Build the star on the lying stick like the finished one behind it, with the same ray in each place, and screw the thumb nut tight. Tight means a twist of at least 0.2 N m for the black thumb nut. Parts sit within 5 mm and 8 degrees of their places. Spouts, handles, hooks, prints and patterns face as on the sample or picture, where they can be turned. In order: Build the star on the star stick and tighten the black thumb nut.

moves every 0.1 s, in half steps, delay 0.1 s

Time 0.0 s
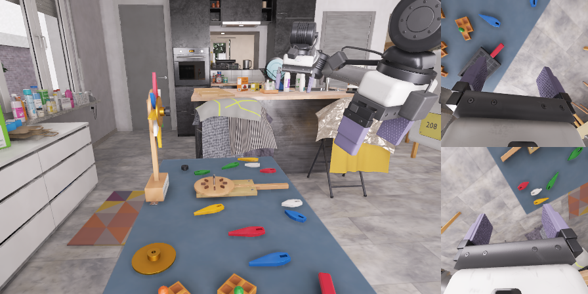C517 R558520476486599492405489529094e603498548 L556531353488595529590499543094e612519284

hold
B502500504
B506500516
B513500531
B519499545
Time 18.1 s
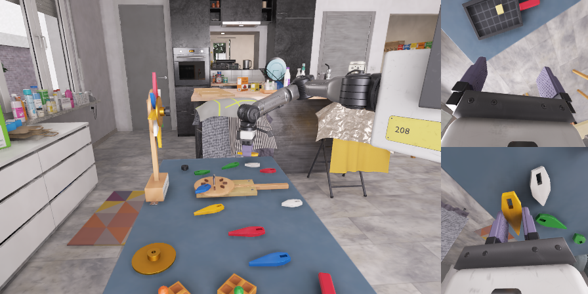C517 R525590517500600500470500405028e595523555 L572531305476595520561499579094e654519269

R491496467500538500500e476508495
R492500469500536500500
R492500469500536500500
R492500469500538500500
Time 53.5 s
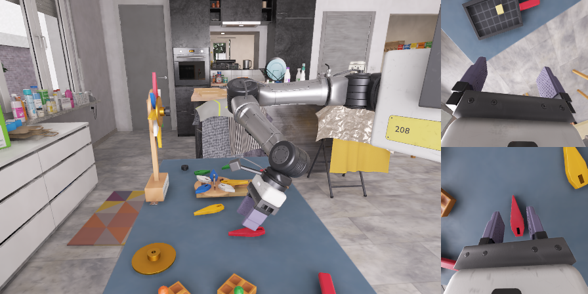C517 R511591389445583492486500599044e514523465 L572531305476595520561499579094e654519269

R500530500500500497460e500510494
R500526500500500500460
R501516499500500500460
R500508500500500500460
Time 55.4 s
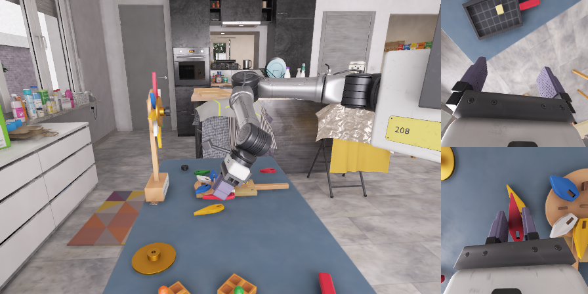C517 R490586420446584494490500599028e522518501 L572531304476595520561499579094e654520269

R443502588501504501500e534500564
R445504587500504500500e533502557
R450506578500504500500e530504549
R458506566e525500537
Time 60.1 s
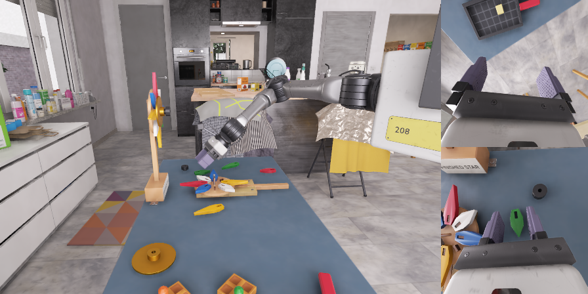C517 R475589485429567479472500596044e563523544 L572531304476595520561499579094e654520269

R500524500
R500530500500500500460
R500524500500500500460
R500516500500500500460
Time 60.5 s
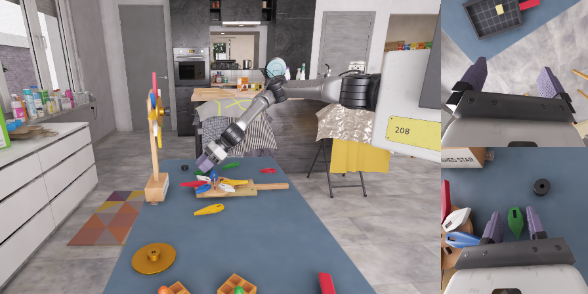C517 R475594485429567479471500596044e561524543 L572531305476595520561499579094e654520269

R500508500
R500502500500500500460
hold
hold
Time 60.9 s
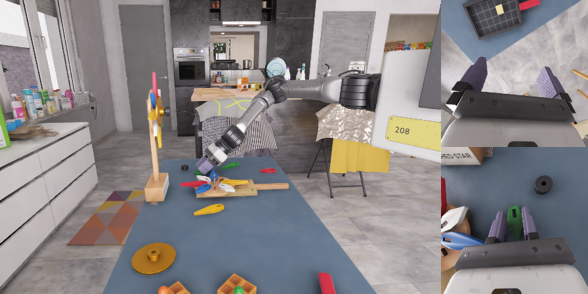C517 R475596485429567478471500596028e560524543 L572531305476595520561499579094e654520269

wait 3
R500488500
R503474497500498500500
R510458487500492500500e525504512
R520450475500486500500
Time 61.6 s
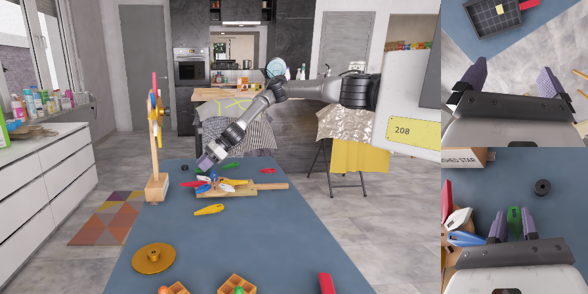C517 R476592484429567478470500595028e561523543 L572531304476595520561499579094e654520269

R532460458500478500500
R541480447500470500500
R545492443500466500500
R548498440500466500500
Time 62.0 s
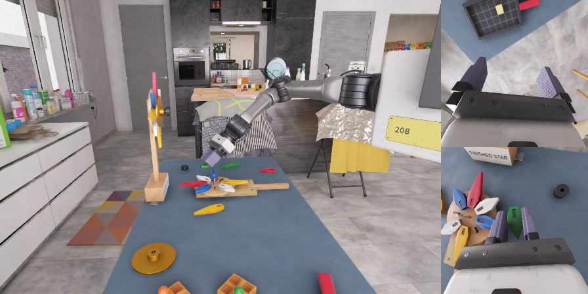C517 R485585473436567463450500587028e566523546 L572531304476595520561499579094e654519269

R548500440500466500500
R546500441500468500500
R542504448500472500500
R535510458500476500500
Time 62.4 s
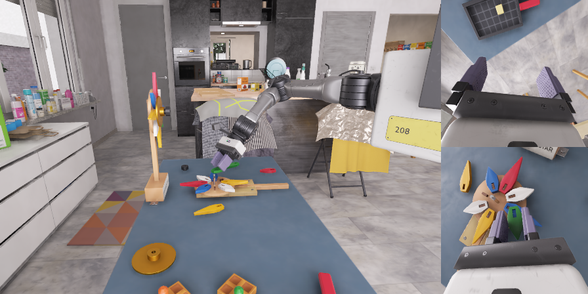C517 R494585462445567450433499574028e565523545 L572531304476595520561499579094e654519269

R520510475499484499500
R510506487499492499500
R503504494
hold
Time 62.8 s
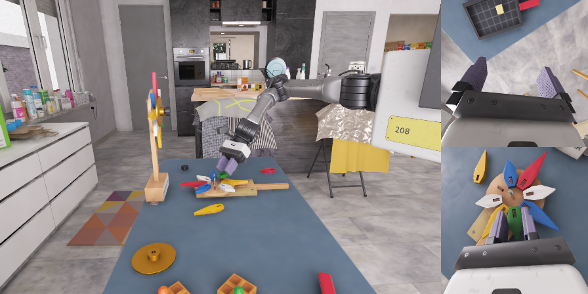C517 R498586457451567444425500567028e563522544 L572531305476595520561499579094e654519269

hold
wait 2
R500504500
R500508500500502500500
R500512500
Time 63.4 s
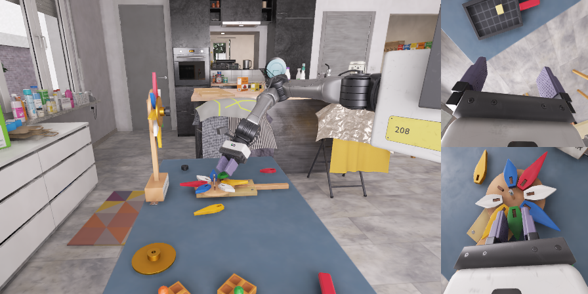C517 R498587457451567445425500567028e562523544 L572531305476595520561499579094e654519269

R500514500
R500514500
R500510500
hold
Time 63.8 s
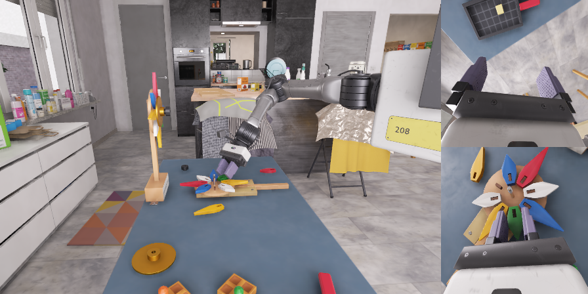C517 R498590457450567445426500567028e561523543 L572531304476595520561499579094e654519269

hold
R500500500500500500510
R500500500500500500505
hold
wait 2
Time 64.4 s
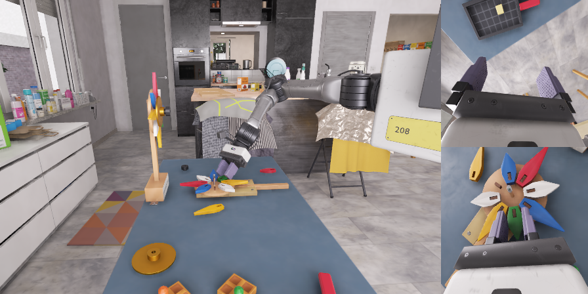C517 R498590457450567445426500567029e561523543 L572531304476595520561499579094e654519269

hold
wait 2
R499488499
R499474496500502500511
R495460480503506497500
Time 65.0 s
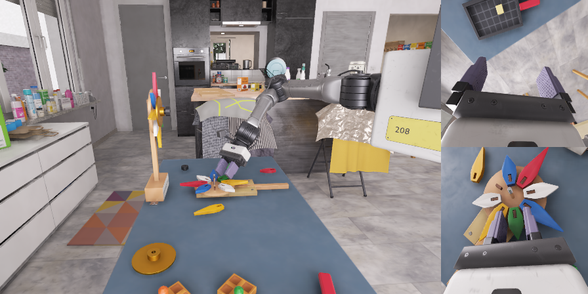C517 R498589456450567445426500567033e561523543 L572531304476595520561499579094e654519269

R488450462504510496500
R480462439507514493500
R475480422510520490500
R473492412512522489500
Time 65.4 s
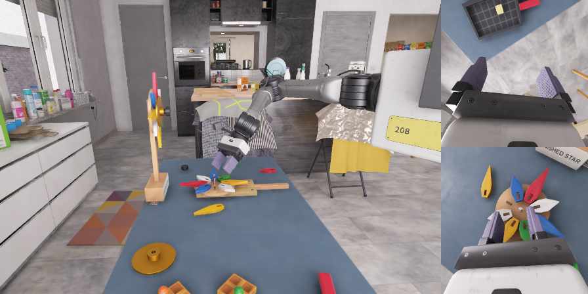C517 R494580444448573455434500575044e550522536 L572531305476595520561499579094e654519269

R475500410510524487500e401488409 Le499500499
R475510413507524487500e407486401
R476520415509522489500
R480534425509520489500
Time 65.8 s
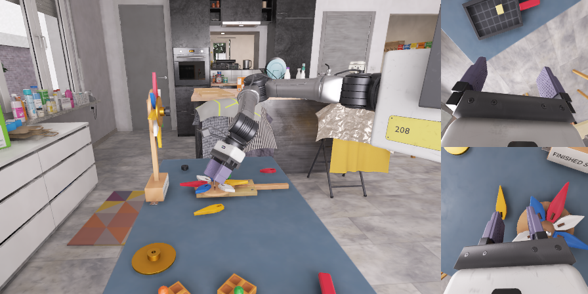C517 R489581427448579467447500585044e534520520 L572531305476595520561499579094e654520269

R484542437504516490500
R491538462503510494500
R495524483
R499512496501502499500
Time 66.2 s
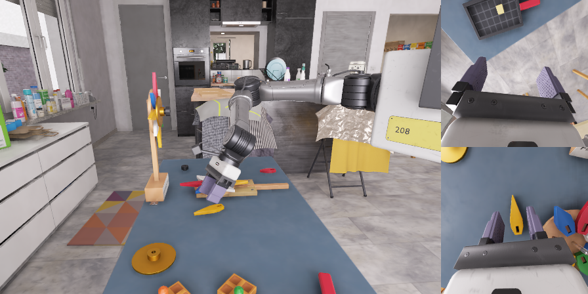C517 R486589415450583476456499590044e523522502 L572531304476595520561499579094e654520269

hold
hold
hold
hold
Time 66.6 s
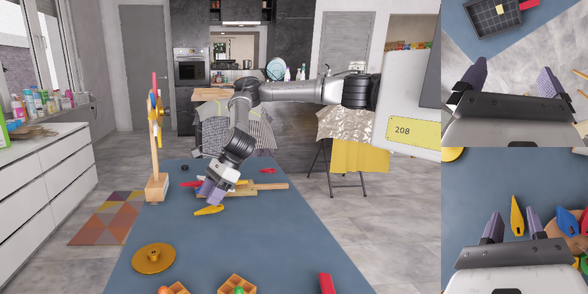C517 R486590415450584477456499590044e523523501 L572531304476595520561499579094e654520269

R499506501
R500514500497498500500
R501524499
R500530500500500500460
R500526500500500500460
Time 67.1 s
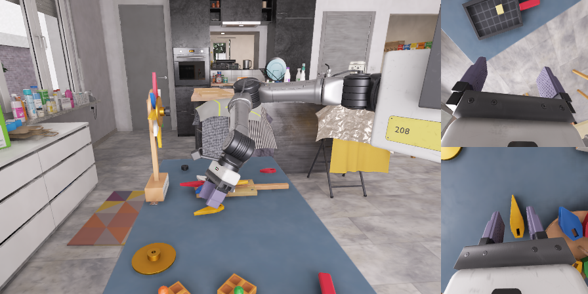C517 R486593415451583475456500590044e523524501 L572531304476595520561499579094e654520269

R499516499500500500460
R500508500
R500502500500500500460e497494494
R500500500500500500467
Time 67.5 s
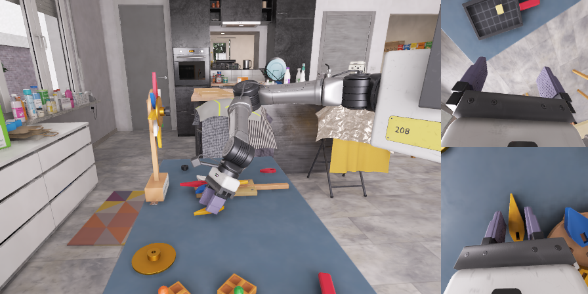C517 R486597415451583476456500590033e522526500 L572531304476595520561499579094e654520269

hold
hold
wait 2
R501484501500494500500
R501468504500488500500
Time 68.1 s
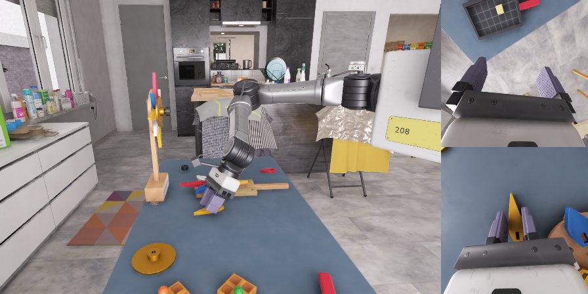C517 R486597415451584475455500589028e522525500 L572531304476595520561499579094e653520269

R501454510500478500500
R504450513500470500500
R505462514500466500500
R505482514499464499500
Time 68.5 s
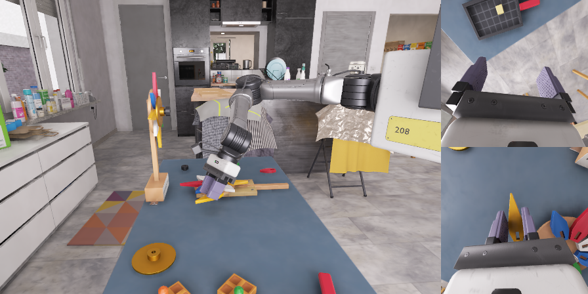C517 R487587417456583467440500580028e525521506 L572531305476595520561499579094e654520269

R505496514499462499500
R505500517500462500500e515490524 Le499500499
R505502517500462500500e515490522
R505500517500464500500e512492516
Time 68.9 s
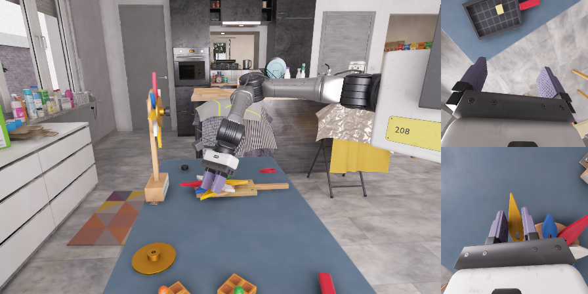C517 R488586420468583455420501559028e529519512 L572531304476595520561499579094e654520269

R505500517500464500500
R505500517500462500500
R505502517500462500500
R507502516500462500500
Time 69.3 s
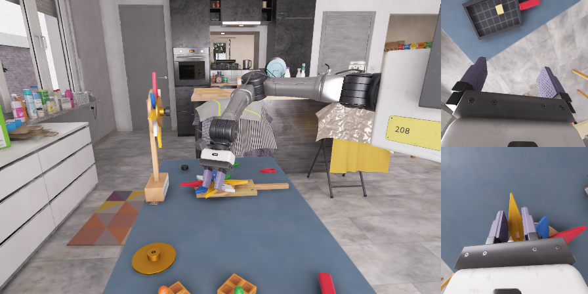C517 R489586424482583448406501535028e531518516 L572531305476595520561499579094e654520269

R507504519500462500500
R507504519501462501500
R507506516501466501500
R505508514500472500500
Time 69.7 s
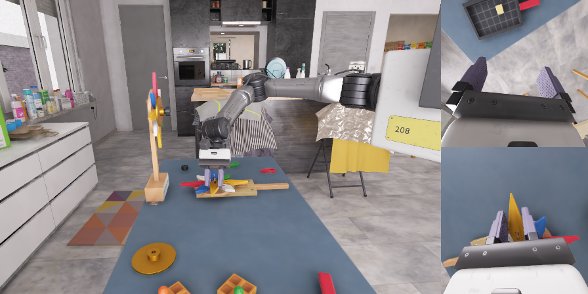C517 R490587428496584445400500507028e533519518 L572531305476595520561499579094e654520269

R503504509500480500500
R501504504500490500500
hold
hold
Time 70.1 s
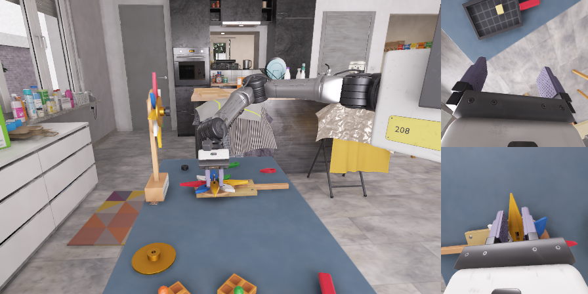C517 R491588430503583445400501495028e533521518 L572531304476595520561499579094e654520269

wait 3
R500504500
R501508501500498500500
R501512501
R500516500
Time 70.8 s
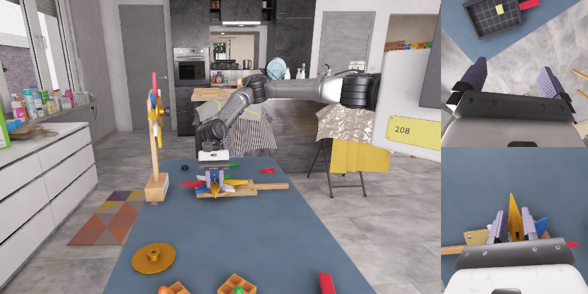C517 R491589430504583445400501494028e533521518 L572531304476595520561499579094e654520269

R500514500
R500508500
R500504500
hold
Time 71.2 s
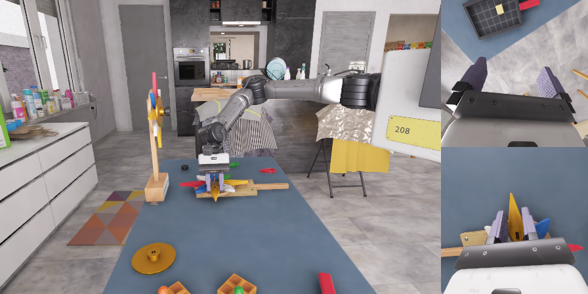C517 R491591430504583445400501494028e532522518 L572531304476595520561499579094e654520269

hold
R500500500499500501510
R500500500499500501505
hold
hold
